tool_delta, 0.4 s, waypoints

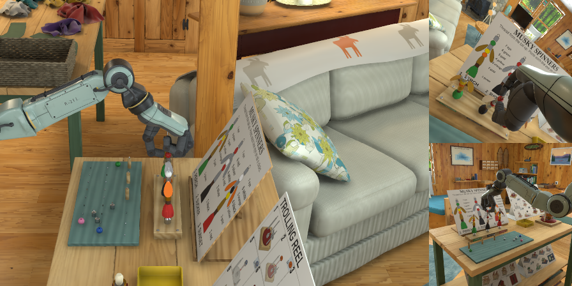R -75 834 1538, 0 100 0, 100 0 7, 8, tips 22 36 129, 24 73 131, 8 52 81, -13 49 72. Camera 1865, 2 45 89, 100 -5 0

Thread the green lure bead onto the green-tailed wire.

R500500495500500500505t500498500i499506500m500500507r500499507
